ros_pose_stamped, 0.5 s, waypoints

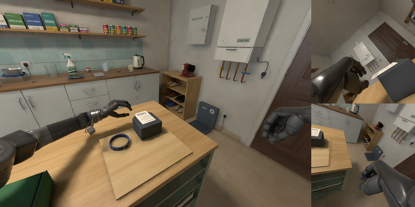R 443 -392 176, 4 25 -97, 98 -17 0, 6, tips 15 36 124, 21 57 125, 4 57 125, -13 58 122, -28 60 109. L 744 100 106, 41 -76 -50, -24 44 -87, 18, tips 15 -31 124, 21 -63 125, 4 -63 125, -13 -64 122, -28 -66 109. Base. Head -4 16. Camera 182 -8 432, 89 -6 -45, -7 -100 1
right_pose: {position: {x: 0.4432, y: -0.3920, z: 0.1760}, orientation: {x: -0.760, y: -0.637, z: -0.098, w: 0.083}}
right_gripper: {position: 0.0062}
right_thumb: {thumb_x: 0.0152, thumb_y: 0.0362, thumb_z: 0.1239}
right_index: {index_x: 0.0209, index_y: 0.0574, index_z: 0.1251}
right_middle: {middle_x: 0.0042, middle_y: 0.0574, middle_z: 0.1253}
right_ring: {ring_x: -0.0128, ring_y: 0.0584, ring_z: 0.1220}
right_little: {little_x: -0.0280, little_y: 0.0602, little_z: 0.1094}
left_pose: {position: {x: 0.7442, y: 0.0995, z: 0.1057}, orientation: {x: -0.211, y: 0.840, z: -0.485, w: 0.120}}
left_gripper: {position: 0.0176}
left_thumb: {thumb_x: 0.0151, thumb_y: -0.0307, thumb_z: 0.1238}
left_index: {index_x: 0.0209, index_y: -0.0631, index_z: 0.1249}
left_middle: {middle_x: 0.0042, middle_y: -0.0635, middle_z: 0.1251}
left_ring: {ring_x: -0.0127, ring_y: -0.0641, ring_z: 0.1217}
left_little: {little_x: -0.0278, little_y: -0.0661, little_z: 0.1089}
base: {forward: 0.0000, left: 0.0000, turn_left: 0.000}
head: {pan: -0.068, tilt: 0.279}

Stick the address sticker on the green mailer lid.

right_pose: {position: {x: 0.4435, y: -0.3919, z: 0.1759}, orientation: {x: -0.760, y: -0.637, z: -0.098, w: 0.083}}
right_gripper: {position: 0.0063}
right_thumb: {thumb_x: 0.0153, thumb_y: 0.0359, thumb_z: 0.1240}
right_index: {index_x: 0.0208, index_y: 0.0569, index_z: 0.1248}
right_middle: {middle_x: 0.0043, middle_y: 0.0576, middle_z: 0.1252}
right_little: {little_x: -0.0278, little_y: 0.0608, little_z: 0.1094}
left_pose: {position: {x: 0.7509, y: 0.0759, z: 0.0828}, orientation: {x: -0.211, y: 0.840, z: -0.486, w: 0.121}}
left_gripper: {position: 0.0210}
left_thumb: {thumb_x: 0.0152, thumb_y: -0.0287, thumb_z: 0.1238}
left_index: {index_x: 0.0209, index_y: -0.0647, index_z: 0.1249}
left_middle: {middle_x: 0.0042, middle_y: -0.0651, middle_z: 0.1251}
left_ring: {ring_x: -0.0127, ring_y: -0.0655, ring_z: 0.1217}
left_little: {little_x: -0.0278, little_y: -0.0676, little_z: 0.1089}
